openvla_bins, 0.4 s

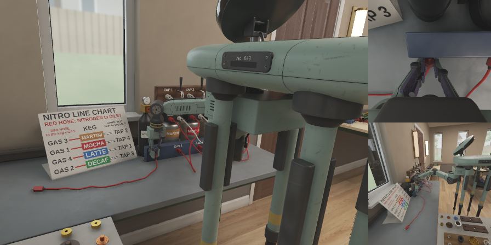R -151 160 1241, -9 94 33, 87 -8 48, 17. Base. Camera 1271, 5 -97 -25

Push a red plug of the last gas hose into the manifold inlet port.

129 128 125 128 128 128 1 128 128 128
